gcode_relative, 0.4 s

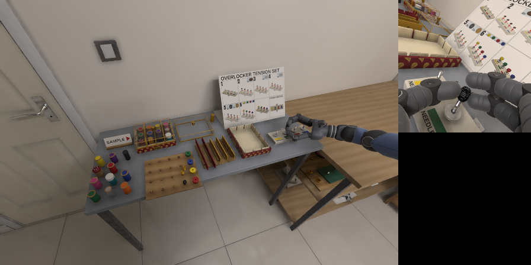R 830 -416 73, 39 89 -22, 88 -30 36, 7, tips 0 -17 158, 15 10 159, -15 15 160. Base. Head 4 43. Camera 138 -3 654, 72 6 -69, 7 -100 -1

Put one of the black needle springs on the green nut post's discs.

G91 G1 X-0.5 Y-0.1 Z-4.0 A0.0 B0.0 C0.0 S2.9
